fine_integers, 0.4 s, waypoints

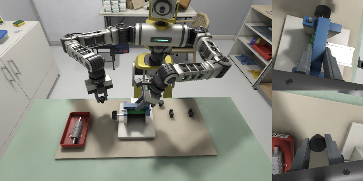R 433 -291 935, 0 0 -100, -45 89 0, 28. L 491 -114 964, 3 -50 -87, -100 -7 0, 21. Camera 931 -114 1498, -71 -2 -71, -4 100 2
43340,-29121,93486,-7204,30571,-57,2806,49130,-11443,96402,20025,-18613,5331,2130

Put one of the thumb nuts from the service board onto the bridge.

43351,-29126,93463,-7206,30575,-53,0,49130,-11443,96299,20023,-18611,5330,4430
